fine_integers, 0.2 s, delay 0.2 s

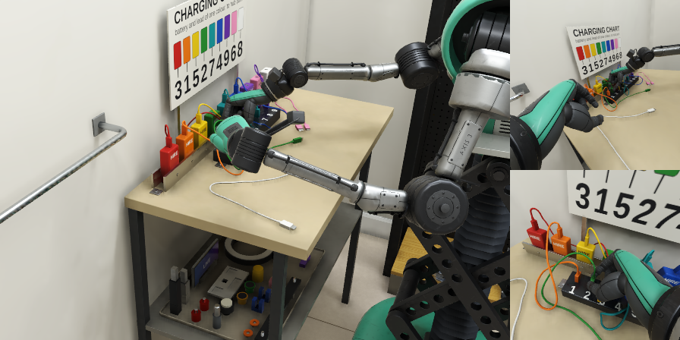R 604 61 55, 10 47 -87, 99 0 11, 1, tips 17 37 123, 15 61 126, 6 45 62, -10 43 56, -22 42 51. L 454 304 163, 7 -62 -78, -79 45 -42, 8, tips 15 -31 125, 15 -64 125, 6 -44 74, -10 -40 66, -21 -39 60. Base. Camera 13 1311 744, 33 -80 -50, -91 -40 4
60419,6088,5494,-19568,-20109,-6123,70,1721,3744,12268,1548,6101,12592,650,4528,6219,-1009,4342,5551,-2186,4180,5056,45448,30382,16328,12483,-24683,9044,783,1475,-3079,12485,1520,-6363,12527,639,-4360,7427,-966,-3990,6617,-2110,-3914,5982,0,0,0

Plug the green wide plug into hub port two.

60196,6058,4225,-19589,-20019,-5972,0,2104,7484,10081,2550,1577,9791,646,4520,6220,-1023,4368,5531,-2160,4177,5078,45588,30392,16252,12485,-24669,9032,785,1507,-3146,12475,1489,-6291,12555,633,-4366,7443,-979,-4014,6554,-2090,-3916,5991,2,-4,2
